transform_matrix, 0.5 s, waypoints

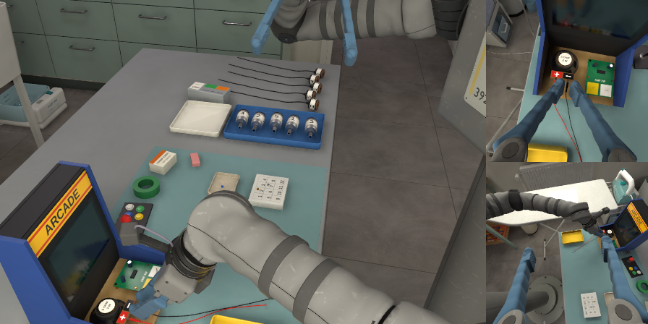R 415 -84 1221, 35 70 -62, 90 -42 3, 124. L 700 44 865, 51 -23 -83, -42 -91 0, 10. Camera 636 510 1478, -17 -79 -59, -98 21 0
right matrix: 0.242 0.905 0.351 0.415 0.569 -0.425 0.704 -0.084 0.786 0.029 -0.618 1.221; gripper: 0.124
left matrix: 0.755 -0.416 0.506 0.700 -0.345 -0.909 -0.233 0.044 0.557 0.001 -0.830 0.865; gripper: 0.010

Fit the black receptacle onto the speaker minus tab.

right matrix: 0.242 0.905 0.351 0.415 0.570 -0.425 0.704 -0.084 0.786 0.029 -0.618 1.221
left matrix: 0.716 -0.416 0.561 0.646 -0.326 -0.909 -0.258 0.061 0.618 0.002 -0.786 0.946
